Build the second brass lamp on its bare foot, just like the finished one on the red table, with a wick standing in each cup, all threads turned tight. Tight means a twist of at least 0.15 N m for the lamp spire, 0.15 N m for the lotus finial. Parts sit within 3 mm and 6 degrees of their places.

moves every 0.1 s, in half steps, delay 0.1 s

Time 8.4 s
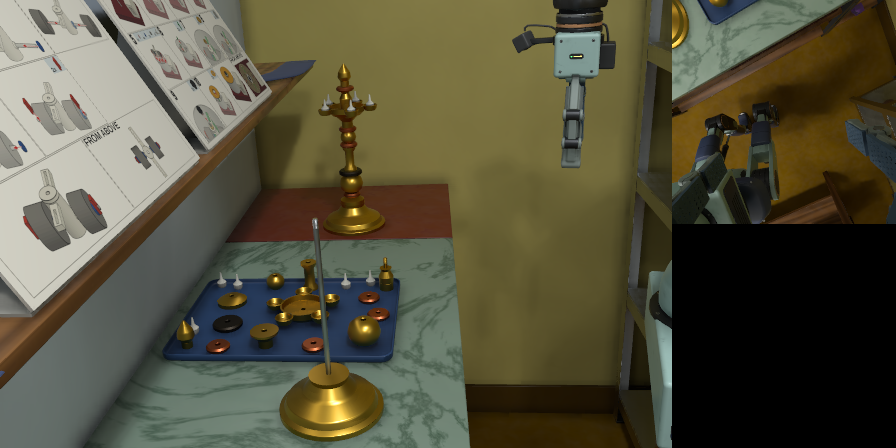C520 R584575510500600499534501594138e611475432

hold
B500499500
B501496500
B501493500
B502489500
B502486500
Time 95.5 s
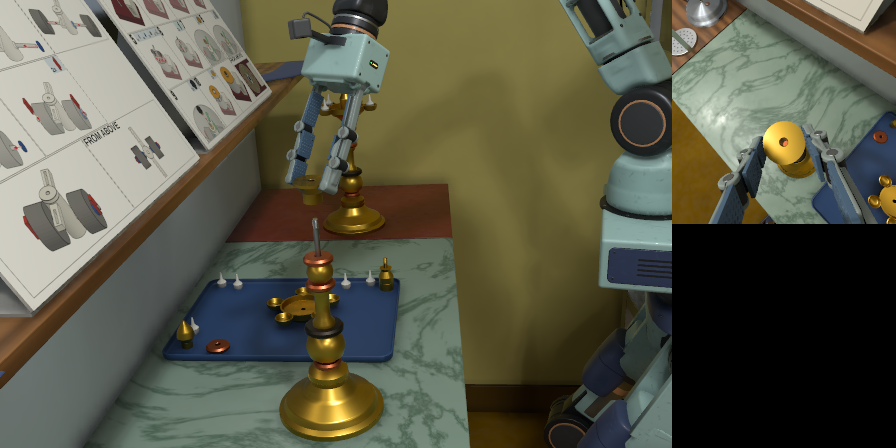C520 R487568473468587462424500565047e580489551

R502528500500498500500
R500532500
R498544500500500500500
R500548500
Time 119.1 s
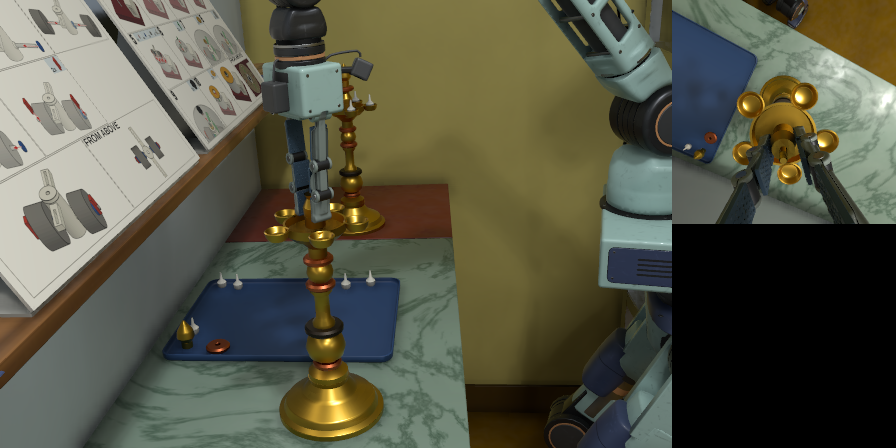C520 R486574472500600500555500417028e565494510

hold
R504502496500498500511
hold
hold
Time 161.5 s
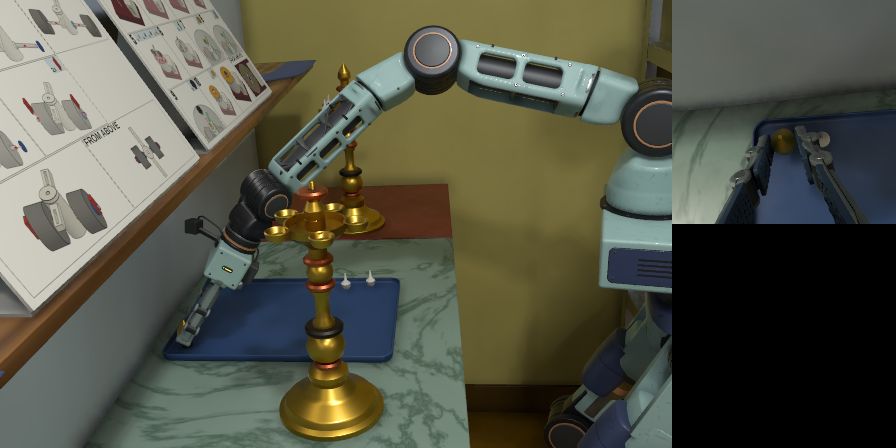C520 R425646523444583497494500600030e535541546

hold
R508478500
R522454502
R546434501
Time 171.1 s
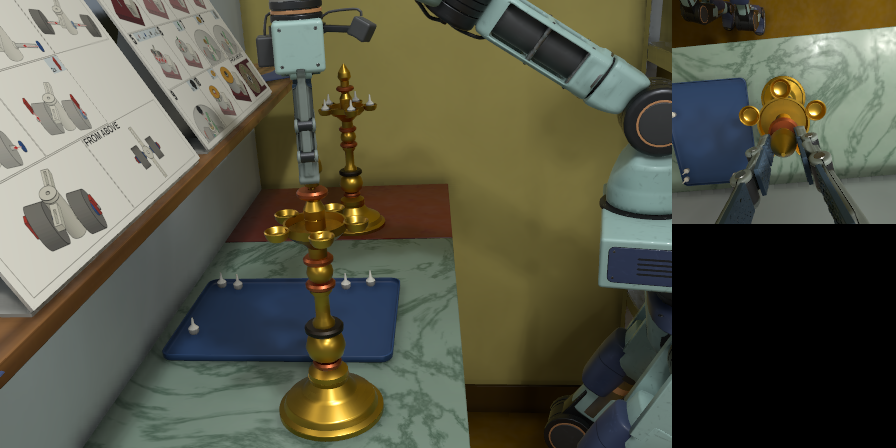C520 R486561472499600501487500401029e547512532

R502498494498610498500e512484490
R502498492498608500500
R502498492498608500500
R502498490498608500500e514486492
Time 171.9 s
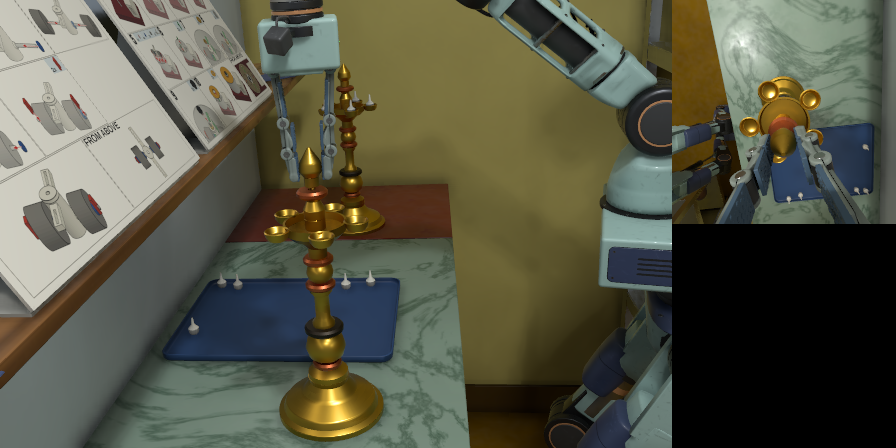C520 R487561473501600501401500517029e552505528

R498498488496606502500
R498498488498610502500
R496498490498608502500
R496498490498608502500e512488488
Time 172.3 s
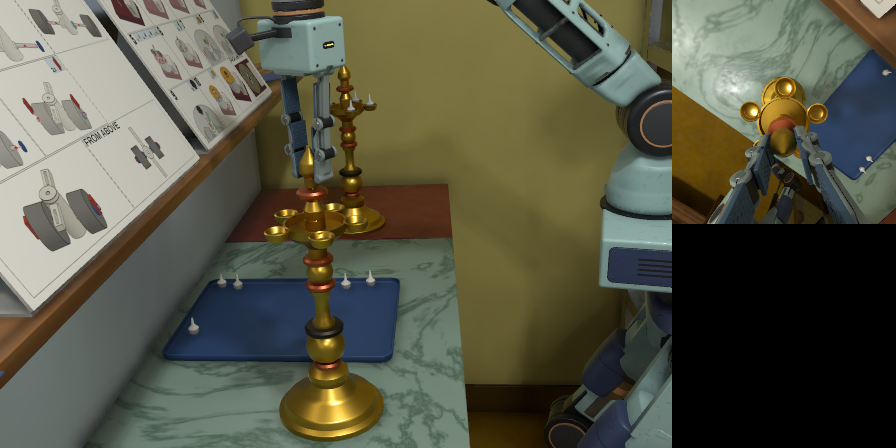C520 R487561472501600501452499588029e556501525

R496498490498608502500e510490490
R494498490498608502500e512490486
R496498492498606502500
R494498492498608502500
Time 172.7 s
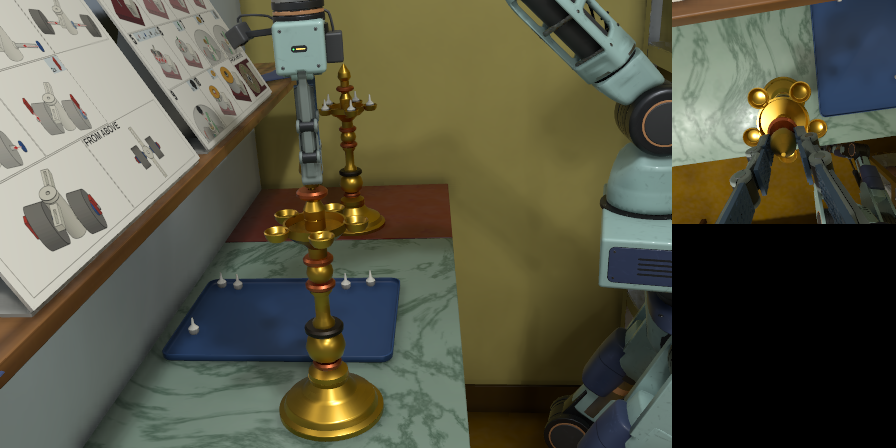C520 R487561472501600501521499598029e558499522

R496498492498606502500
R496498494498608502500
R496498494498608502500
R496498494498606504500e512492490
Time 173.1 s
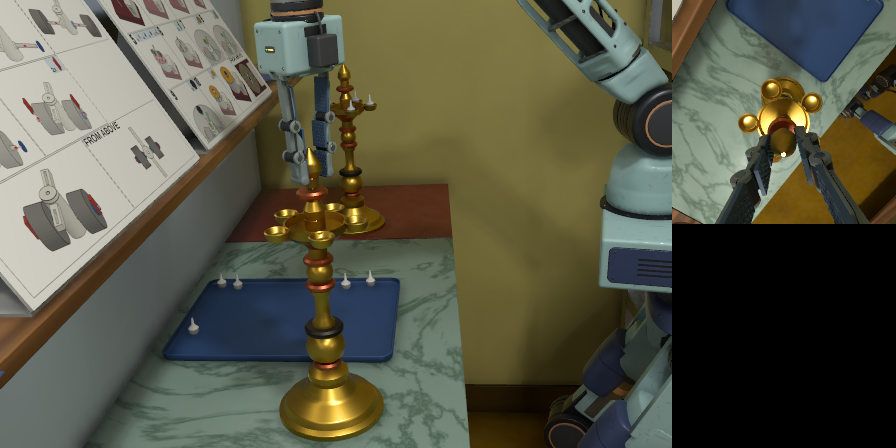C520 R487561472501600501584499554029e560497518

R498498496498608502500
R498498496498608502500
R500498496500608502500
R500498496500606502500
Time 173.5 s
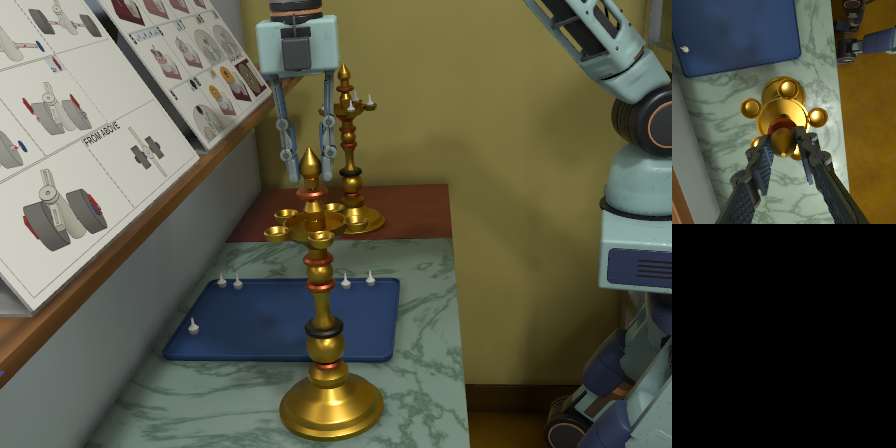C520 R486561472501600500597499476029e562496515

R500498496500604502500
R502498494500576502500
R502498494500532502500
hold
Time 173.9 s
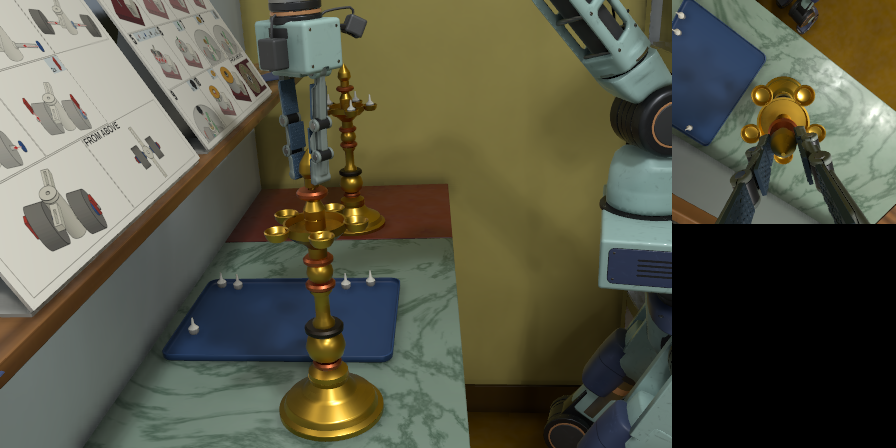C520 R486561472501600500564500424029e564495512

hold
R502498494500498502511
hold
hold
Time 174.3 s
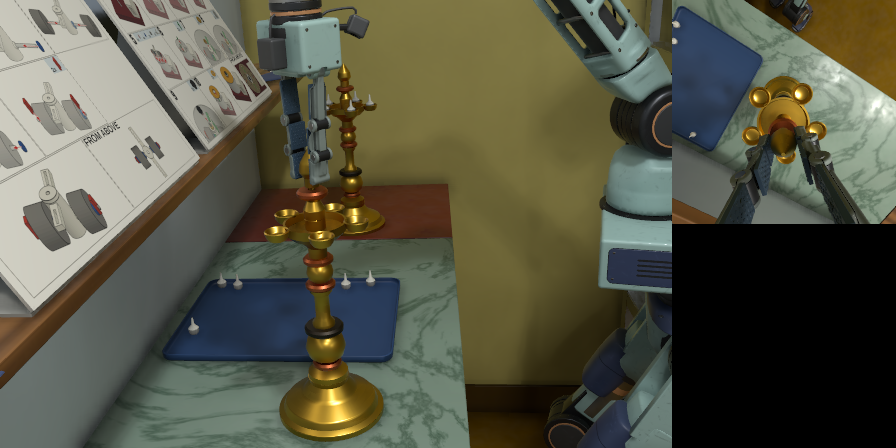C520 R486561472500600500564500423035e564495512

hold
R500502502500486500500e494502508
R500500500502446500500
R500500500502412500500
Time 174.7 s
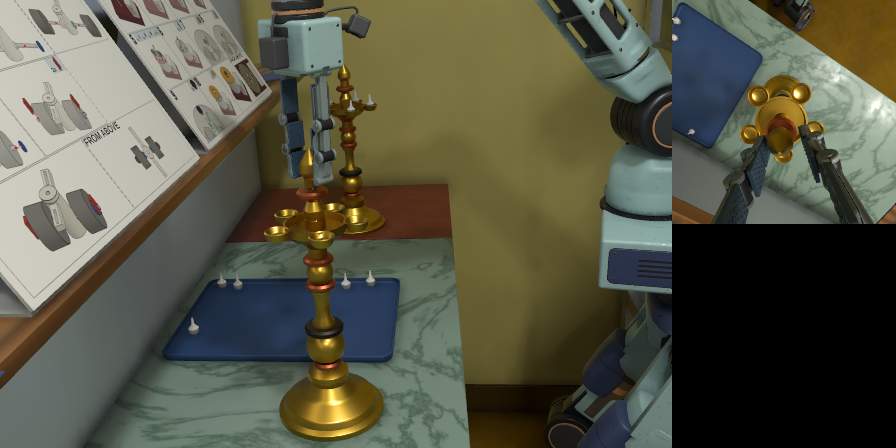C520 R486561471500600500571500430040e563495514

R500500500500398500500
R500500502500392500500
R500500502500394500500e488506520
R500500500502394500500
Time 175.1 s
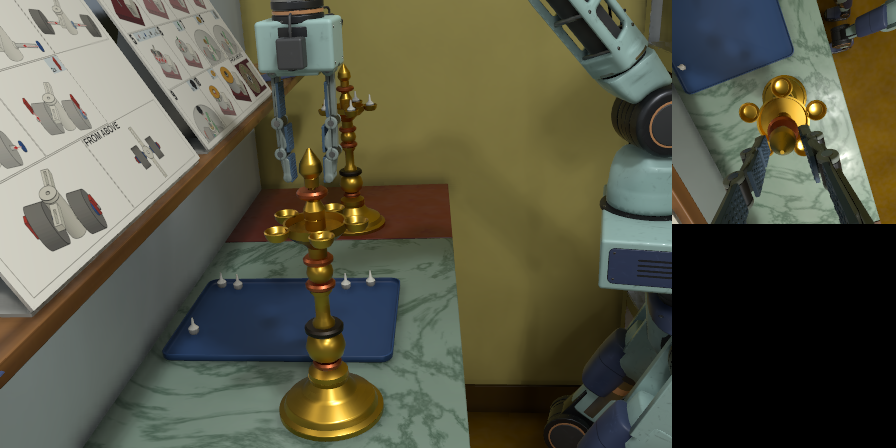C520 R486561471500600500600500499040e562496517

R500500500502394500500
R500500500500394500500
R500500500500396500500e488510518
R500500502502394500500
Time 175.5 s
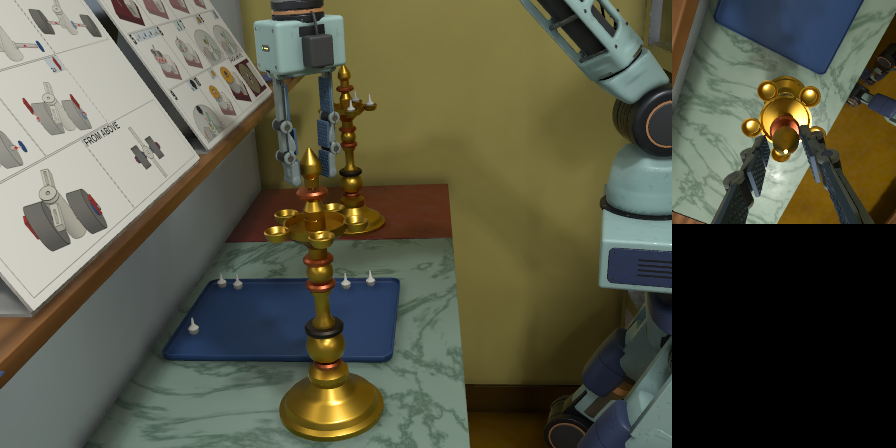C520 R486561471500600500570500571040e559498520

R500500500502396500500
R500500500500394500500
R500502502500396500500e486512518
R500500502500392500500
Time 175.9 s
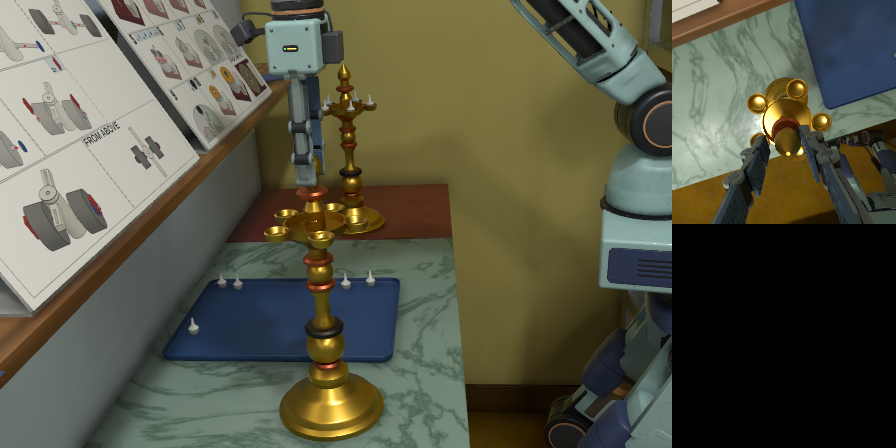C520 R486561471500600500499500600040e557500523

R500500500502392500500
R500500500502394502500e486514514
R500500500500394502500
R498500502500396500500
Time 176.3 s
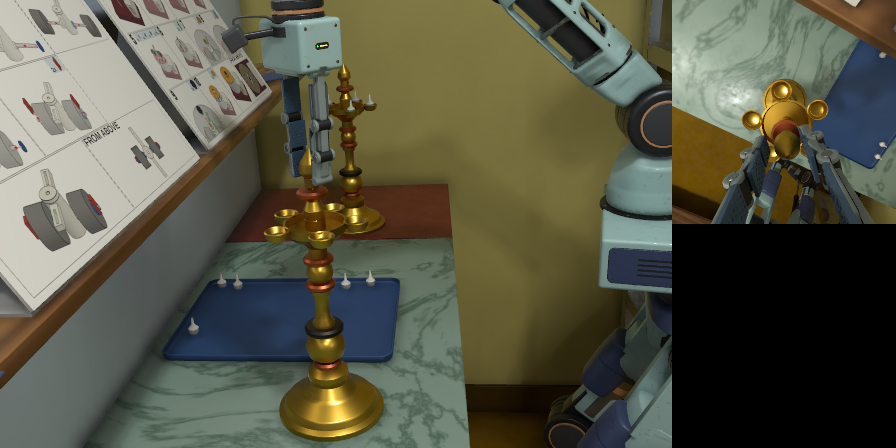C520 R486561471499600500427499569040e554503527

R500500500502394500500
R500502498502394500500e484518510
R500500500502396500500
R500500502500396500500
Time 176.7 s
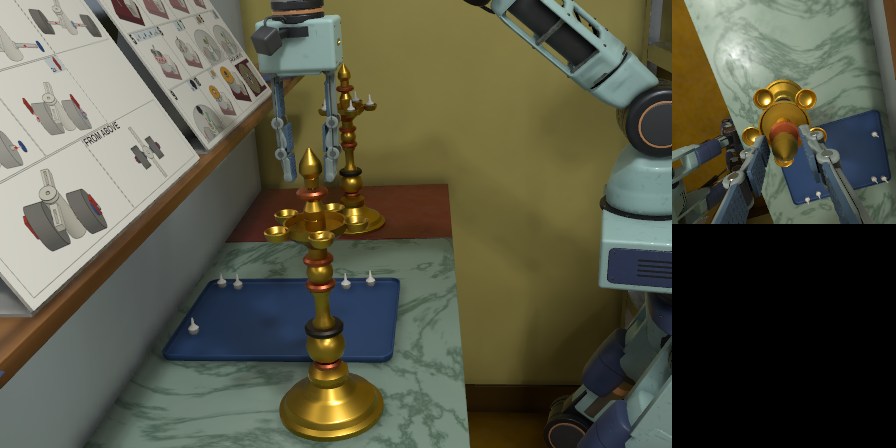C520 R486561471500600500400500495040e551506529

R500500500500396500500e486518512
R500500500502394500500
R500500500502392500500
R500502500500392502500e486520510
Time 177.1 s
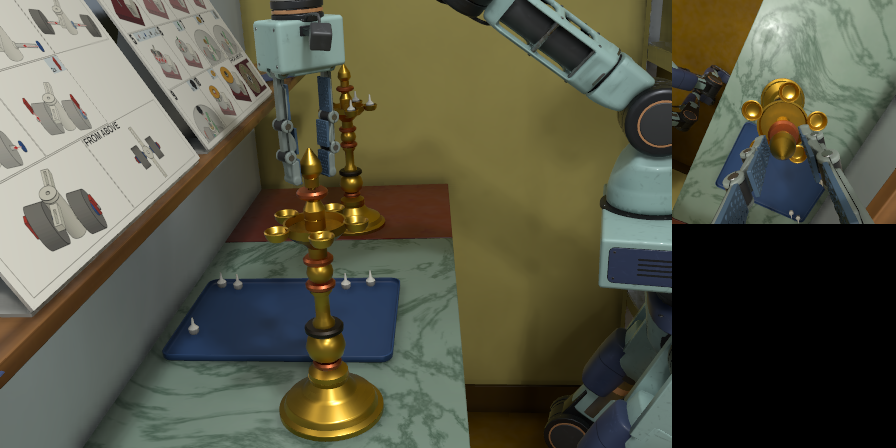C520 R486561471500600500433500426040e548510531

R500500500500394502500
R500500500500394500500
R500500500502396500500e486518504
R500502500502398500500
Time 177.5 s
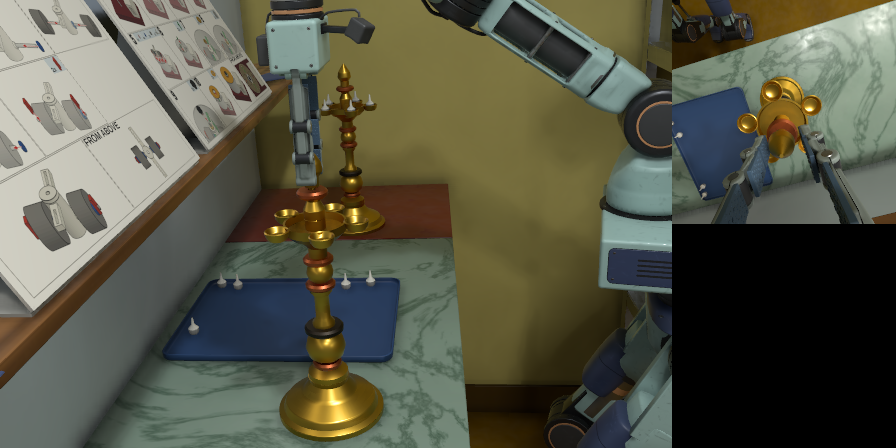C520 R486561471500600500507500400040e545514532

R500502500500408500500
R500500500500416500500e488522504
R500500502500438500500e480532504
R500502500500472500500
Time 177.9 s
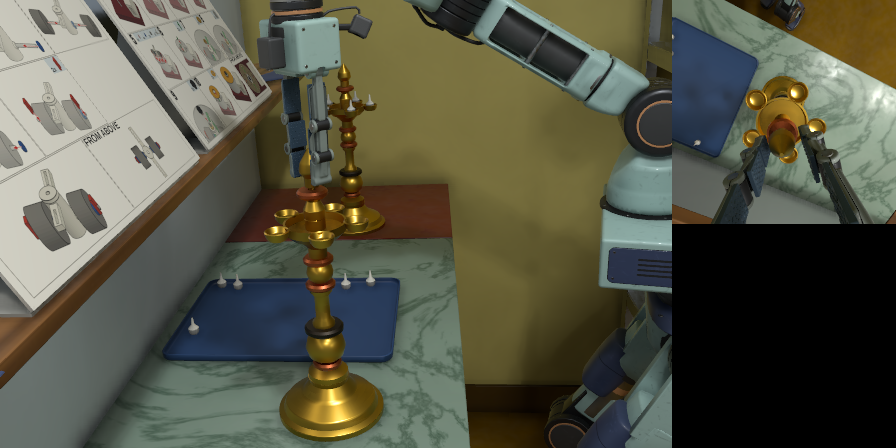C520 R486561471500600500567500426040e542519533

R500500500500494500500
hold
hold
R500502500500500500460
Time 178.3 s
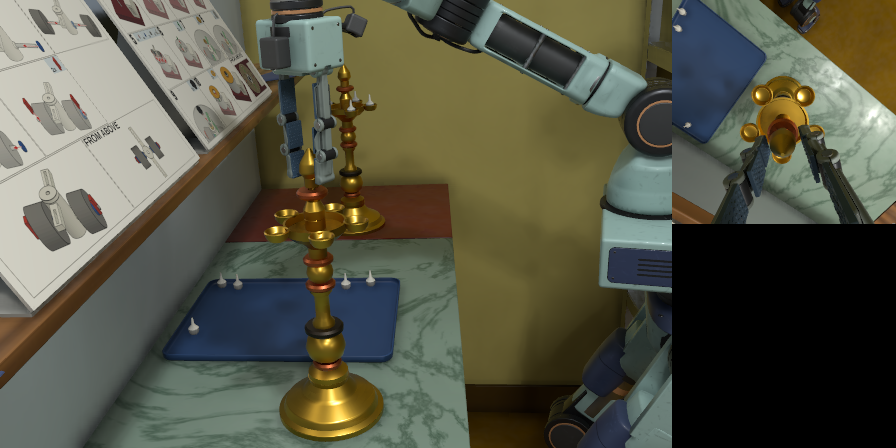C520 R486561471500600500572500430040e542519533

hold
R500500500
hold
hold
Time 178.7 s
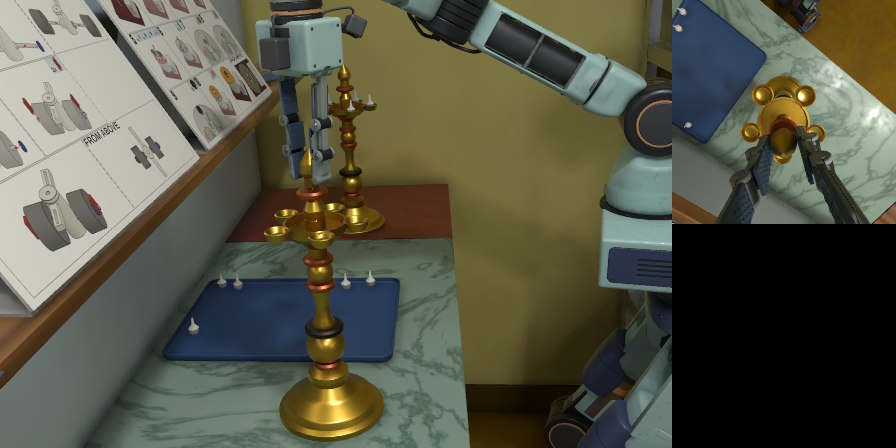C520 R486561472500600500572500430030e542519534

hold
R502500498500524500500
R502500498500566500500e504494498
R502500498500598500500
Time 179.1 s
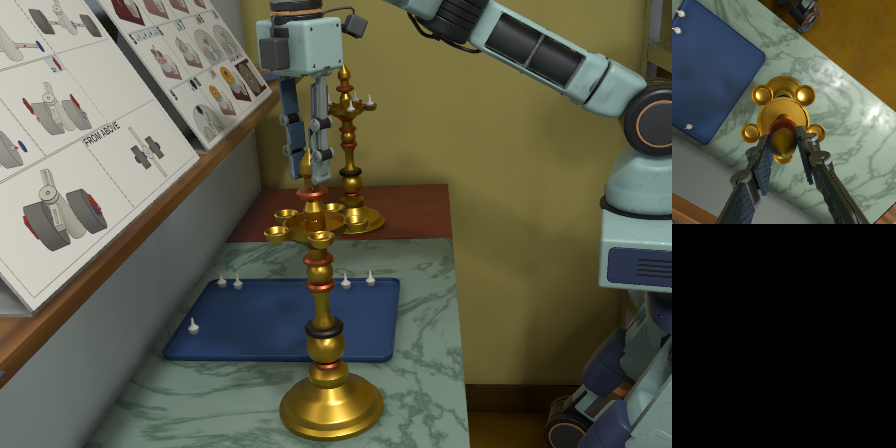C520 R486561472500600500562500421029e542519533

R502500496500606500500e520468494
R502498496498606500500
R502498496498610500500
R502498494498608498500
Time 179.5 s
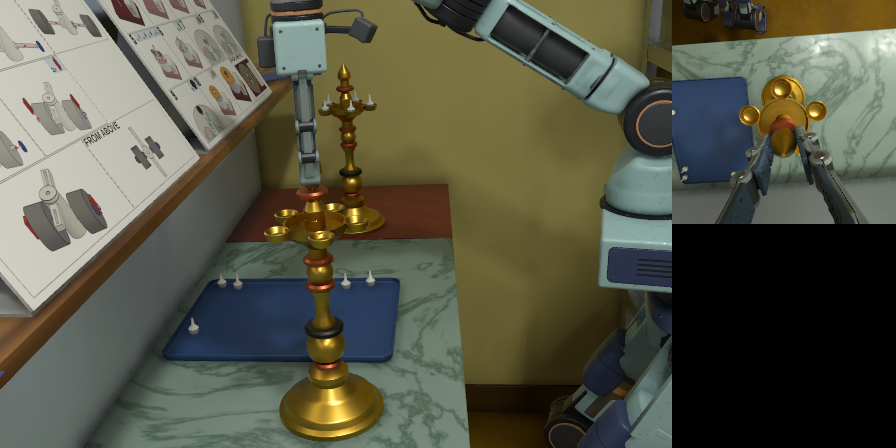C520 R486561472500600501487501401029e546513532

R502498494498606500500e512484492
R502498492498606500500
R502498492496608500500
R502498492496608500500
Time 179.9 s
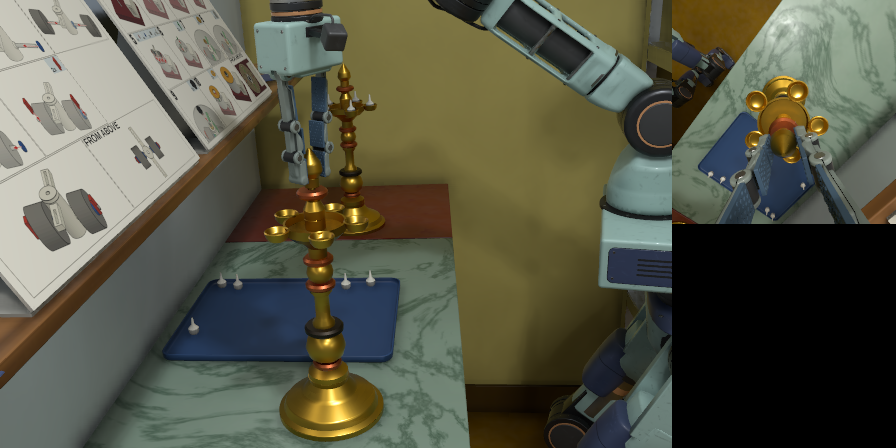C520 R486561472500600501420501440029e549509530

R500498490498608500500e512486492
R500498490498608502500e510486492
R500498490498606502500
R498498490498608502500
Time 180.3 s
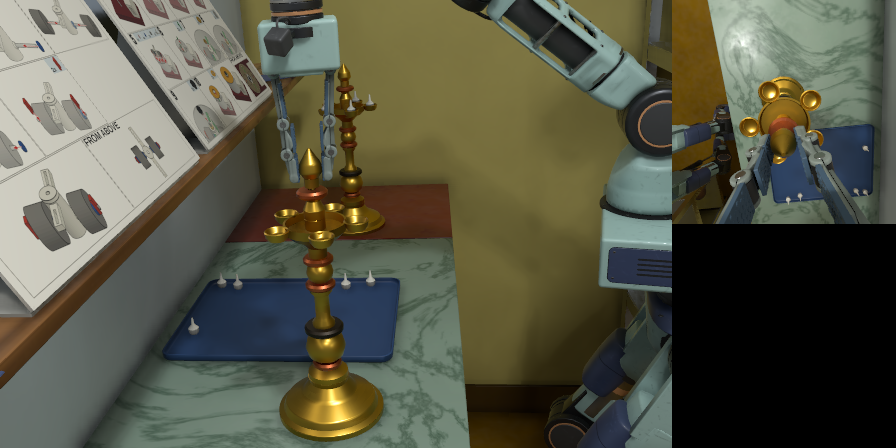C520 R487561473501600501401500516029e552505528

R498498490498608502500
R498498490498608502500
R496498490498608502500e512488488
R496498490498608502500e510490490
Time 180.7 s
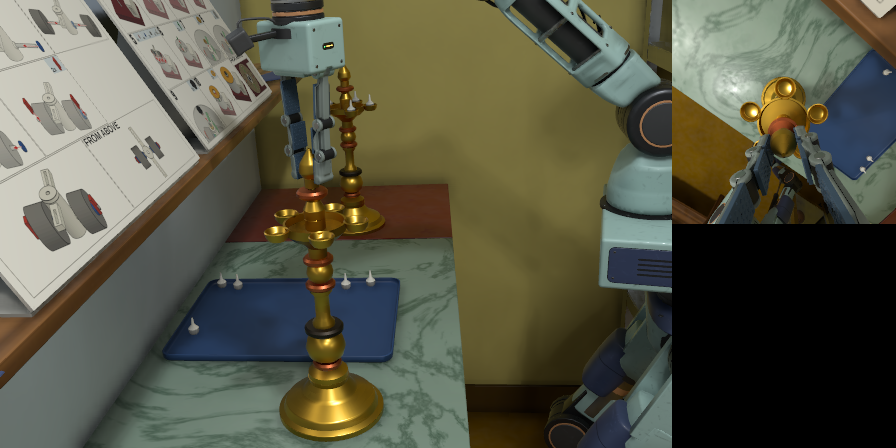C520 R487561472501600501443500582029e555502525

R496498490498606502500
R496498492498608502500
R496498492498610502500
R496498492498608502500
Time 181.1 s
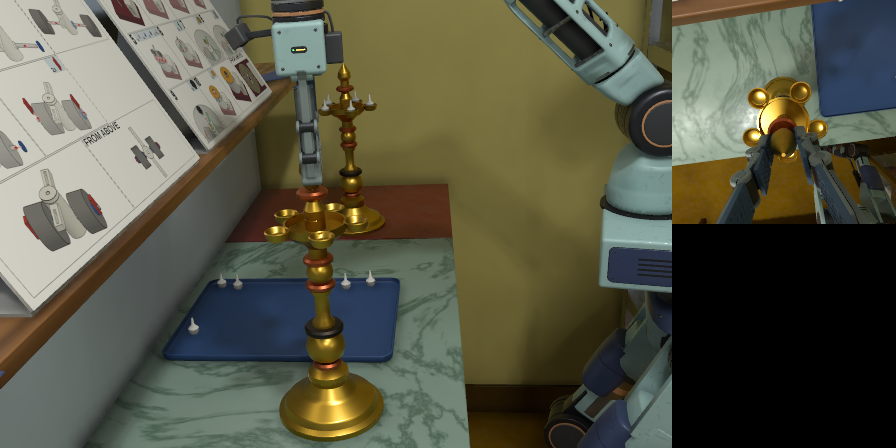C520 R487561472501600501520499598029e557499522

R496498492498608502500e512490488
R496498494498606502500e510492490
R496498494498608502500
R498498494498610502500
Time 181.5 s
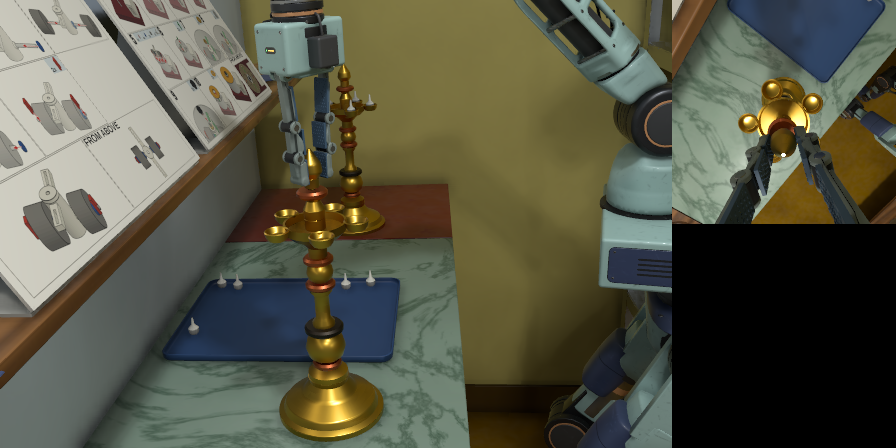C520 R487561472501600501584499555029e560497519

R498498494498610502500
R498498494498608502500
R500498494498606502500e510492488
R500500494500606502500
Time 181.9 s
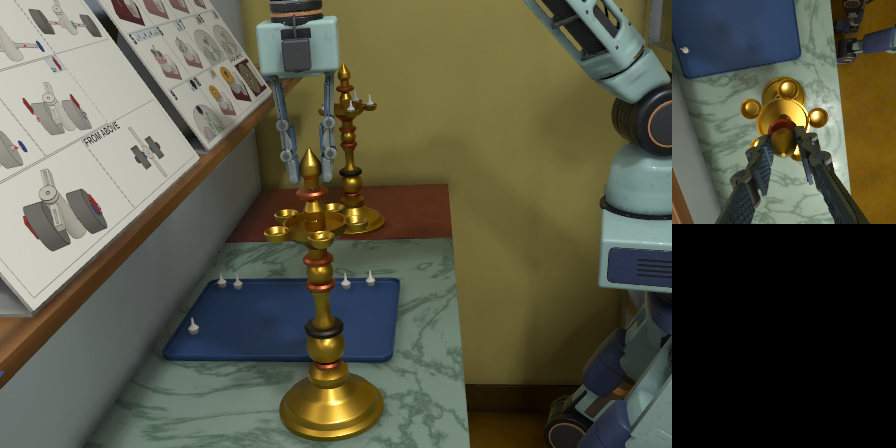C520 R486561472501600500597499477029e562496516

R500500494500608502500
R502500494500586502500
R502498494500542502500
R502498494500512502500
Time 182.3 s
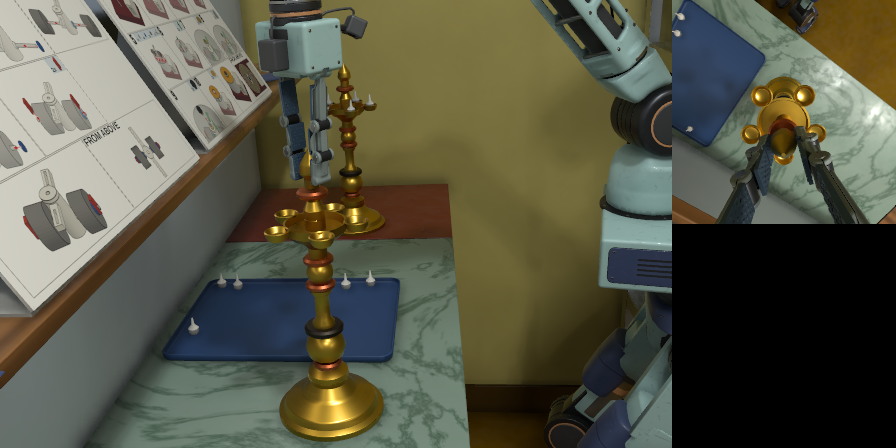C520 R486561472501600500561500421029e563495513

hold
hold
R502498494500500502511
hold
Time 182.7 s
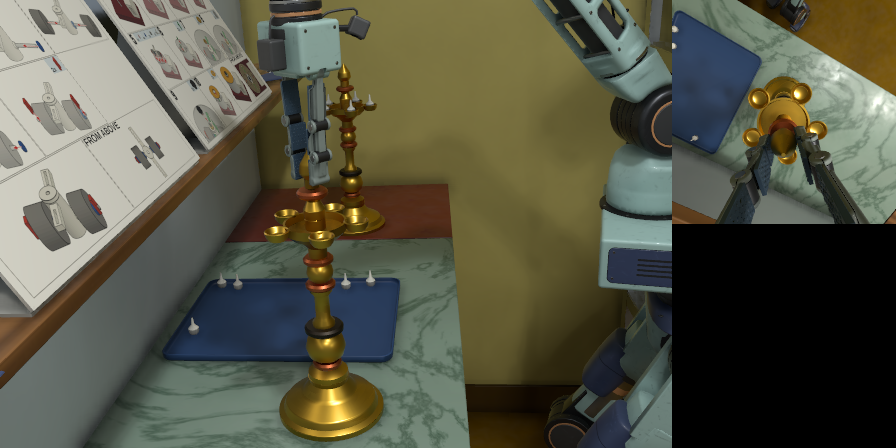C520 R486561472500600500560500420029e563495513

hold
R500500500
R500502502500476500500
R500500500500434500500
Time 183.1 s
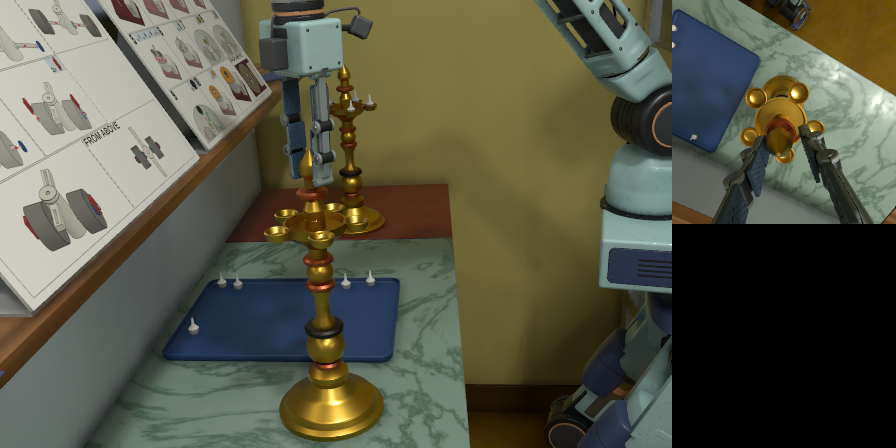C520 R486561471500600500562500422040e564494513

R498500500502404500500
R498500500502394500500
R500500502500392500500e488506520
R502500502500394500500
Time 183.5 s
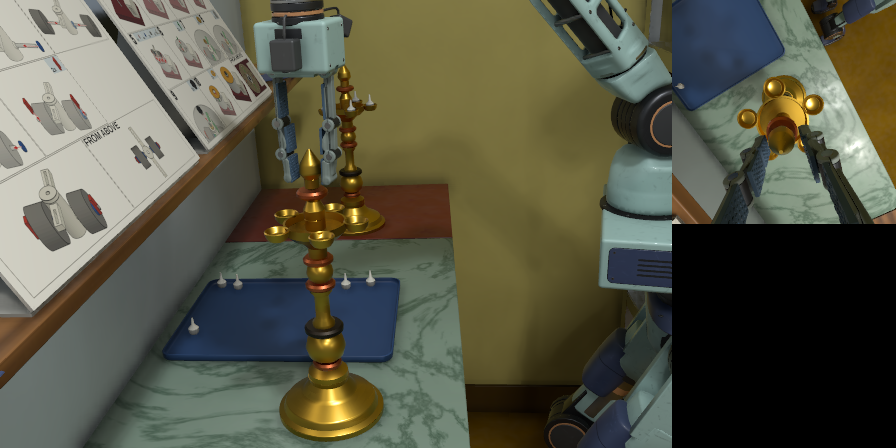C520 R486561471500600500598500482040e562496516

R500500502502394500500
R500500498502394500500
R500500500500396500500e488510518
R500500502500392500500
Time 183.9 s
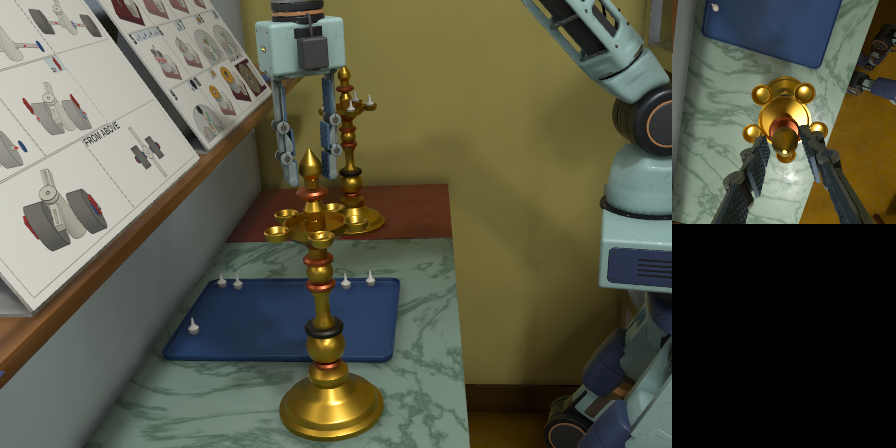C520 R486561471500600500582500557040e560497519

R498500502500392500500
R500500498502392500500
R500500500502394500500e486514518
R500500500500392500500
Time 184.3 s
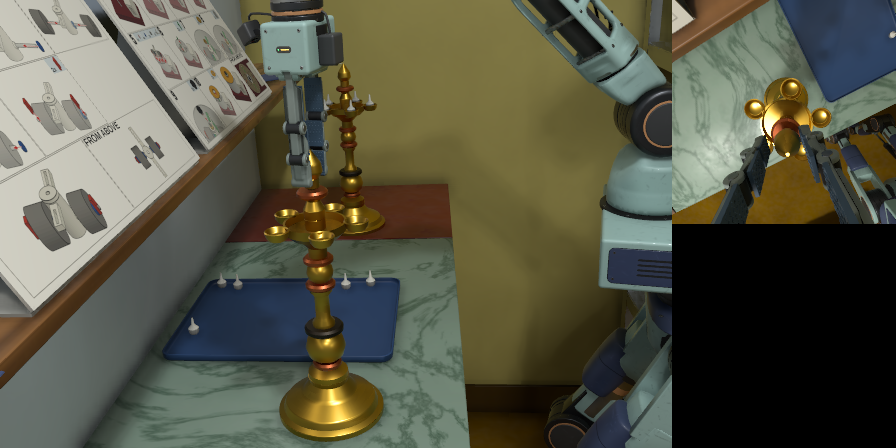C520 R486561471500600500515500599040e557500523

R498500502500394500500
R500502500502392500500
R502500500502392500500e486516516
R500500500500394500500
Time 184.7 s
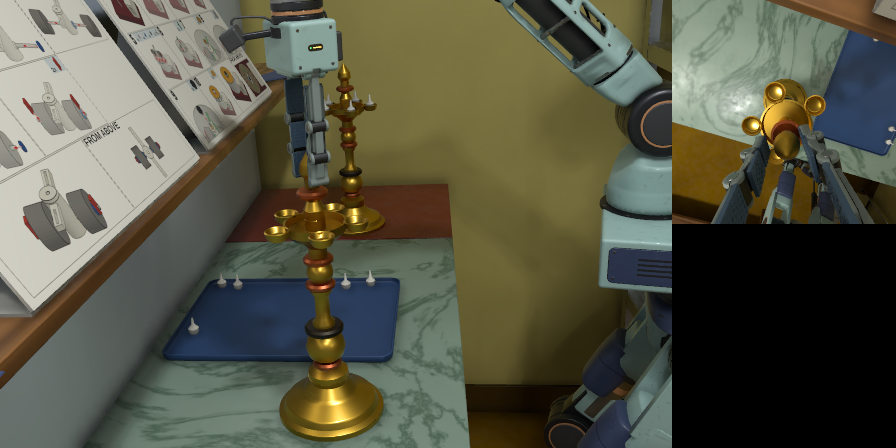C520 R486561471500600500439500579040e554502526

R500500500500392500500
R500500500502394500500
R500500500502394502500e486518512
R500502500500392500500
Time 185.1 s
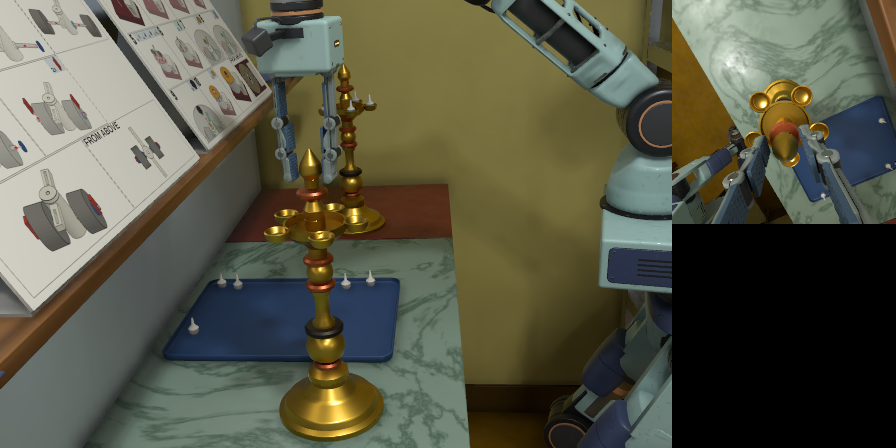C520 R486561471500600500401500511040e551506529

R500502502500392500500
R500500500500392500500
R500500500502392502500e484518510
R498500500502392502500
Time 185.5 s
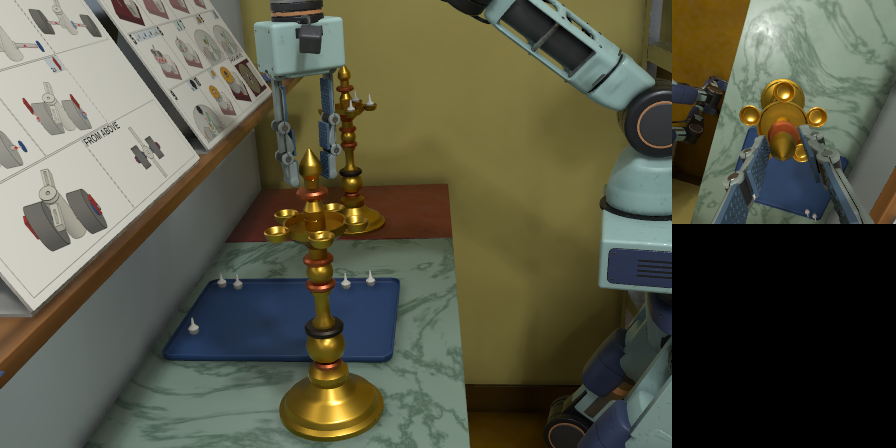C520 R486561471500600500424500436040e548510531

R500500500500394500500
R502500500500394500500
R500500502502392500500e486522506
R500502500502392500500
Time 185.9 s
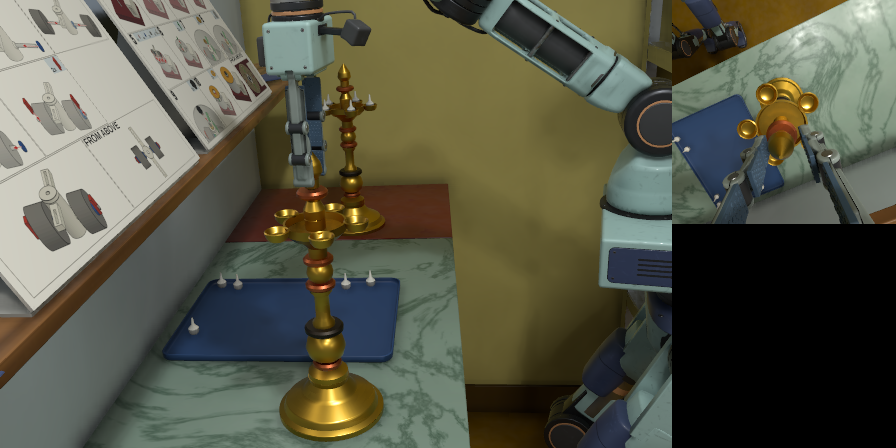C520 R486561471500600500493500400040e546513533

R498502498500406500500
R500500500500426500500
R500498502500440502500e494512504
R500500500500442500500e482532504
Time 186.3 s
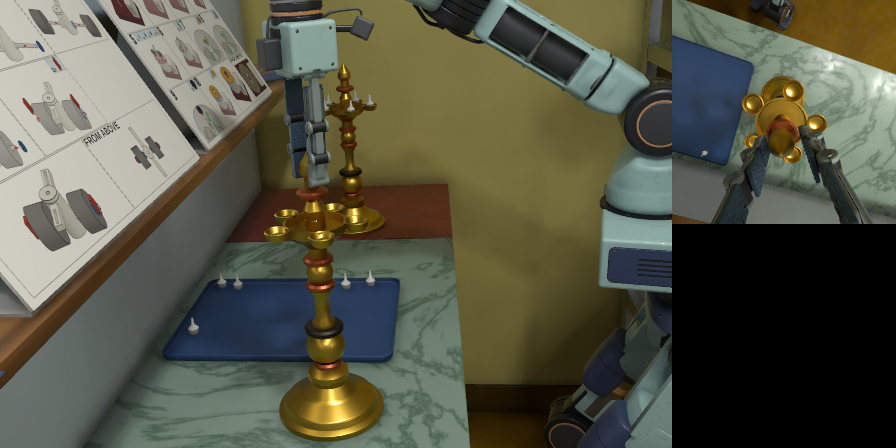C520 R486561471500600500555500416040e544516533

R500502500500460500500e476540502
R500502500500484500500
hold
hold
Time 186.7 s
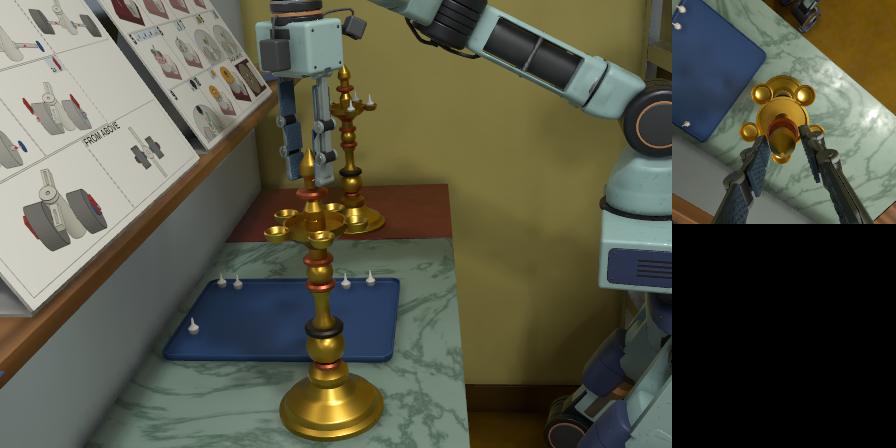C520 R486561471500600500573500431040e541521534

R500500500500500500460
hold
R500500500
hold
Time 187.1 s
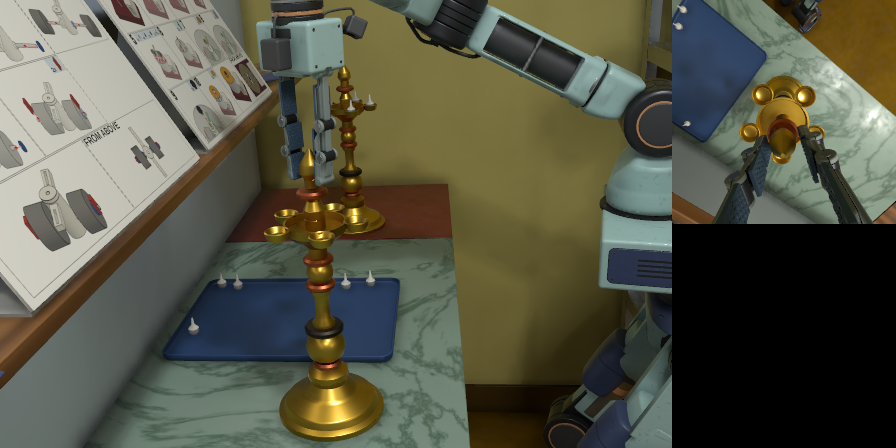C520 R486561472500600500573500431030e541521534

hold
hold
R500500498500502500500
R500500498500532500500
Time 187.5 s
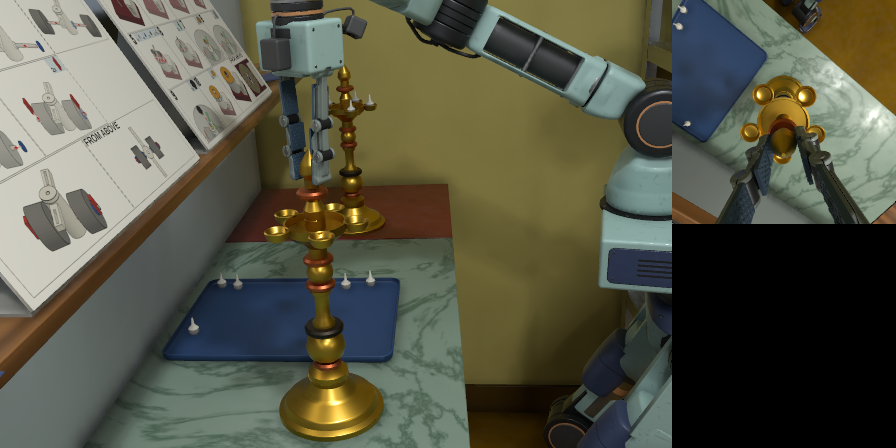C520 R486561472500600500573500431029e541521534

R500500498500574500500e514474496
R500500498500600498500
R502500496498608498500e522462492
R502500496498606500500
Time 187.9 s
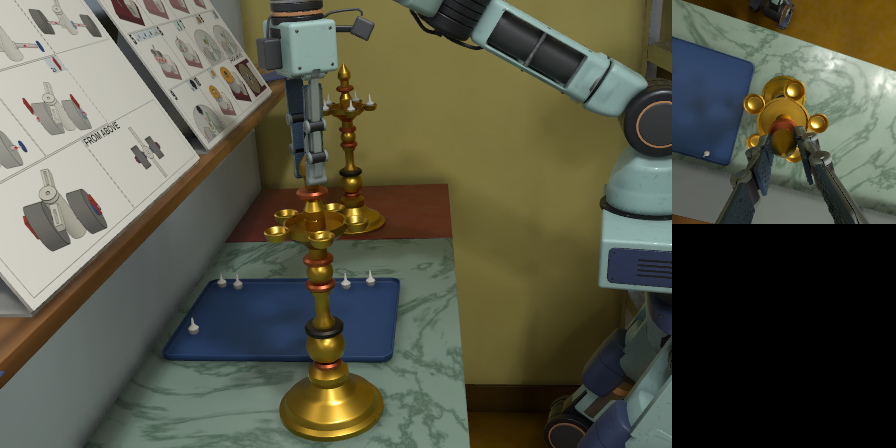C520 R486561472500600500525500403029e545515533

R502500494498606500500
R502500494498606500500
R502500494498606500500
R502500492498606500500e512484494
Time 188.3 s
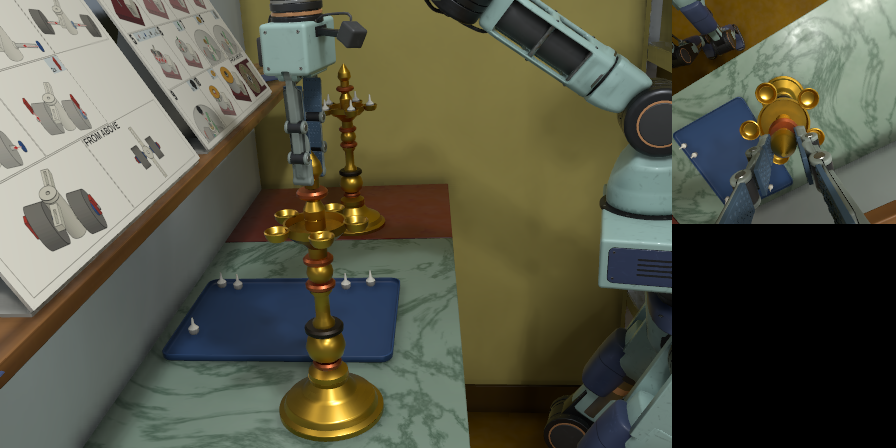C520 R486561472500600501448501415029e548510531

R502500492498608500500e510486494
R500500492496604500500e512484492
R500500490496606500500e514482490
R500500490498608502500e514482490
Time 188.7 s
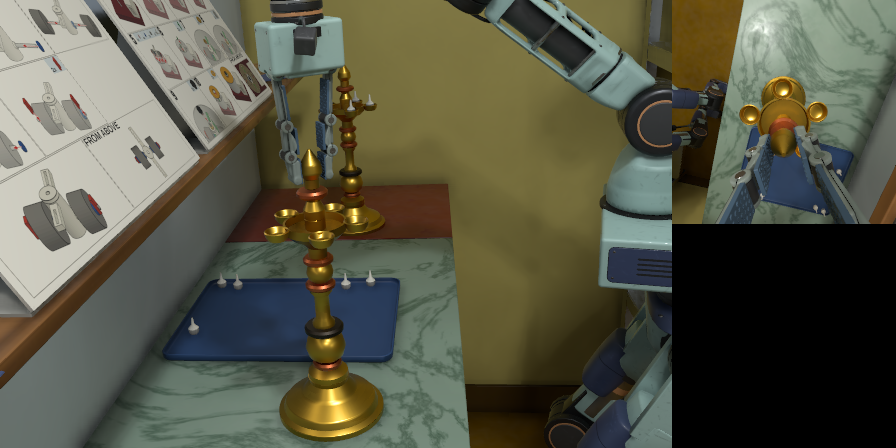C520 R486561473501600501402501478029e551506529

R500500490498608502500
R498500490498608502500
R498500490498606502500
R498500490498604502500
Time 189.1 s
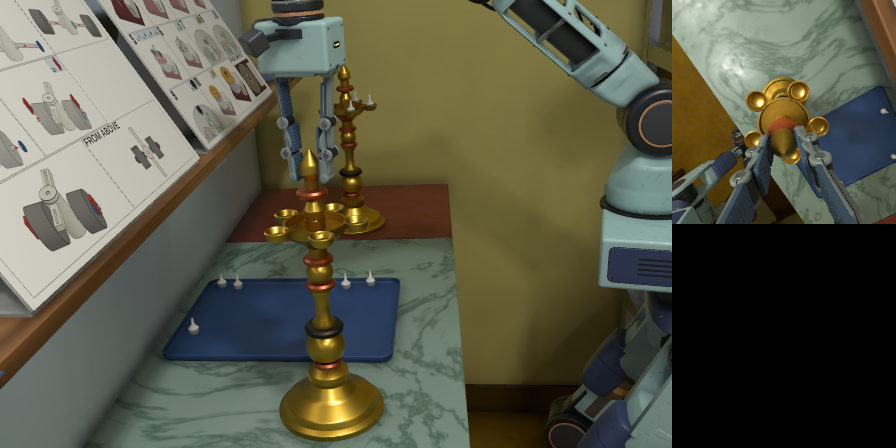C520 R487561473500600501417500555029e554502527

R496500490498606500500e510490486
R496500490498608500500e508492486
R496500490498608502500e512490486
R496500492498606502500
